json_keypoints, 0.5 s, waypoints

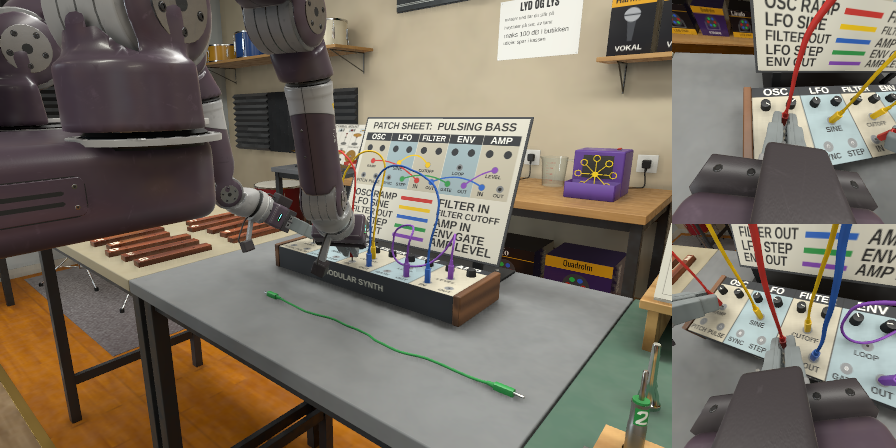R 537 -10 86, 70 37 -61, 46 -89 0, 9. L 577 156 86, 82 -23 -52, -27 -96 -1, 9. Base. Camera -130 -599 363, 71 67 -25, 68 -73 -2
{"right": {"points": [452.5, -53.9, 158.6, 530.4, 2.9, 85.7, 543.8, -22.6, 85.8]}, "left": {"points": [478.4, 183.2, 147.9, 573.5, 142.0, 85.7, 581.2, 169.7, 85.9]}, "base": [0.0, 0.0, 0.000]}

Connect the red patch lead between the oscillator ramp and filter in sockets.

{"right": {"points": [451.0, -55.1, 143.2, 530.7, -2.2, 70.0, 540.0, -19.9, 70.0]}, "left": {"points": [476.9, 183.0, 133.1, 572.6, 145.8, 70.3, 578.1, 165.0, 70.4]}, "base": [0.0, -0.1, 0.000]}
